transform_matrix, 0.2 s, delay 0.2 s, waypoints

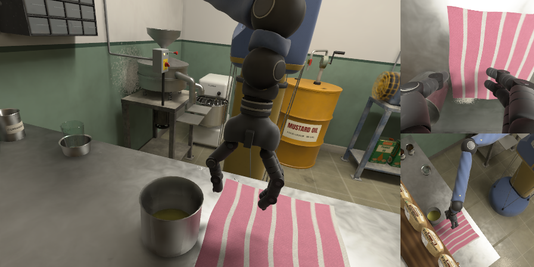R 984 2 971, 11 3 -99, 5 100 3, 81, tips 0 -53 176, 15 51 178, -15 51 178. Camera 1388 -3 1288, -88 -22 -43, -28 96 9
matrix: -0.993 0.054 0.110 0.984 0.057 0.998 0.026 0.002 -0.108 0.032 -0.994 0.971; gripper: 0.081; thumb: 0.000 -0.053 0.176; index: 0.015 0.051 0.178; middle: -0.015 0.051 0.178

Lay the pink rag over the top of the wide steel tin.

matrix: -0.991 0.060 0.120 0.984 0.063 0.998 0.024 -0.005 -0.118 0.032 -0.992 0.923; gripper: 0.062; thumb: 0.000 -0.040 0.176; index: 0.015 0.040 0.178; middle: -0.015 0.040 0.178
